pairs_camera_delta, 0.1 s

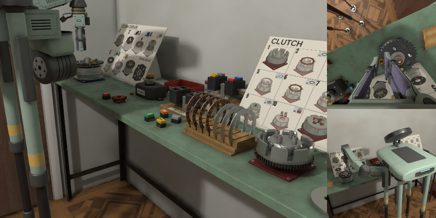R -388 -292 1471, 0 95 30, -23 -29 93, 13. Base. Camera 356, 1 -95 -31

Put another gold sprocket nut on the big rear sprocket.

position x=-23 y=-3 z=+35 rotation rx=+0.6 ry=-13.9 rz=-4.0 grip=-13 | base forward=+0 left=+0 turn_left=+0.0
